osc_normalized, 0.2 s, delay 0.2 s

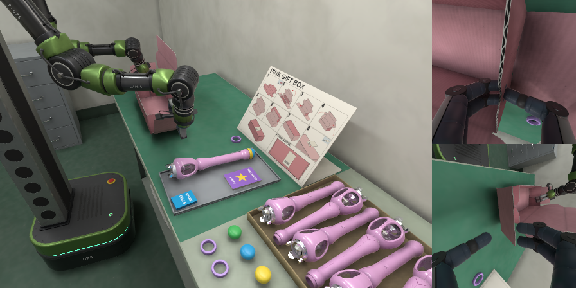R 522 -350 156, -8 79 -60, -6 60 80, 37, tips 0 -27 129, 12 27 130, -12 27 130. L 493 204 53, 35 -21 -91, -9 96 -26, 0, tips 0 7 126, 12 -5 130, -12 -6 129. Base. Camera 414 -1164 628, 25 77 -58, 95 -30 0

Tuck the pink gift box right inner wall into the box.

[-0.006, 0.048, -0.142, 0.000, 0.000, 0.000, 0.37, 0.000, 0.000, 0.000, 0.000, 0.000, 0.000, 0.000, 0.000, 0.000, 0.000, 0.000, 0.000, 0.000, 0.000, 0.000, 1.00, 0.000, 0.000, 0.000, 0.000, 0.000, 0.000, 0.000, 0.000, 0.000, 0.000, 0.000, 0.000]
